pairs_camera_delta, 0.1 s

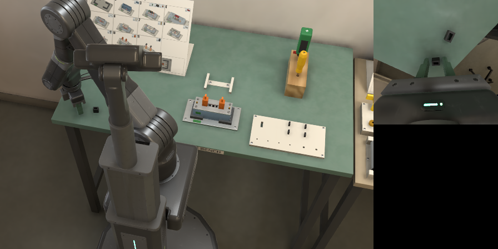R -411 -65 1799, -1 59 80, 45 72 -53, 34. Base. Camera 1432, 2 -60 -80

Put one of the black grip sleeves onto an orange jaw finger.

position x=+0 y=+0 z=+0 rotation rx=+0.0 ry=-0.3 rz=-0.4 grip=-34 | base forward=+0 left=+0 turn_left=+0.0
